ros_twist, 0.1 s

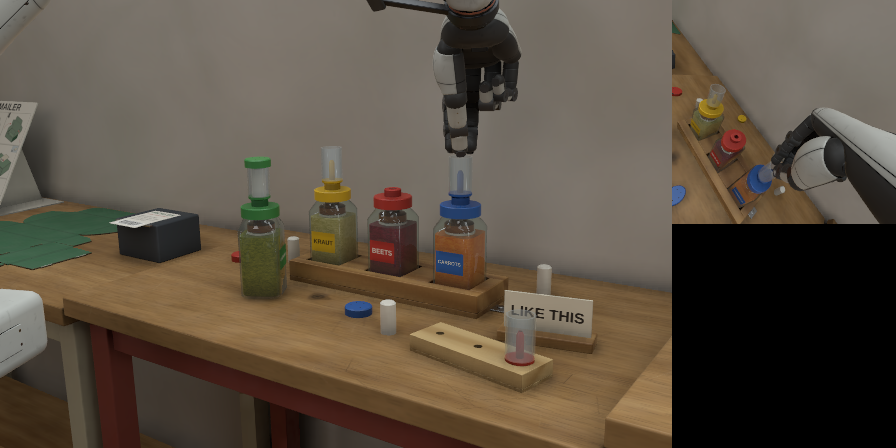R 525 -563 242, 9 0 -100, 100 4 9, 0, tips 21 57 177, 34 74 178, 9 74 178, -14 57 94, -30 56 85. Base. Camera -568 -695 393, 93 27 -24, 27 -96 -3

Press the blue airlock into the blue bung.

twist: {linear: {x: -0.002, y: 0.000, z: -0.037}, angular: {x: 0.00, y: 0.00, z: 0.00}}
gripper: {position: 0.000}
thumb: {thumb_x: 0.015, thumb_y: 0.133, thumb_z: -0.059}
index: {index_x: -0.020, index_y: -0.067, index_z: -0.029}
middle: {middle_x: -0.005, middle_y: -0.061, middle_z: -0.034}
ring: {ring_x: 0.000, ring_y: -0.001, ring_z: -0.020}
little: {little_x: 0.002, little_y: 0.000, little_z: -0.020}
cmd_vel: {linear: {x: 0.000, y: 0.000}, angular: {z: 0.00}}
